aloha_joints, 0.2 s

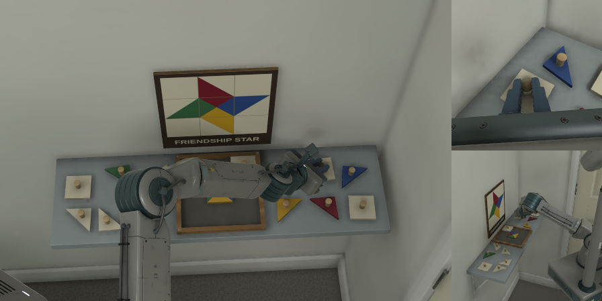R joints -45 65 -51 96 -36 -18 -96, 769 69 29, 78 -14 -61, -17 -98 0, 14. Torso joints 490. Camera -99 -293 1641, 41 31 -86, 61 -79 0
[-0.778, 1.128, -0.896, 1.668, -0.620, -0.311, -1.674, 0.13, 0.490]

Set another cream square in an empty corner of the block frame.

[-0.780, 1.109, -0.895, 1.678, -0.633, -0.307, -1.676, 0.07, 0.490]
